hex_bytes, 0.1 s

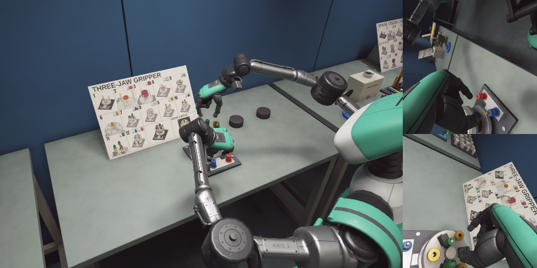R 39 628 916, -1 100 0, -100 -1 4, 23, tips 15 21 125, 15 73 126, 6 44 74, -10 41 66, -21 39 59. L 72 683 757, -11 88 47, -97 0 -23, 16, tips 16 -25 124, 15 -69 125, 7 -43 74, -10 -41 66, -21 -39 59. Base. Camera 840, 1 62 78, 100 -2 0

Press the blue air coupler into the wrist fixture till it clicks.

7687EC774800800800B36800800800800800800800800800800800800800800800800800800800800800D5A800800800800800800800800800800800800800800800800800800
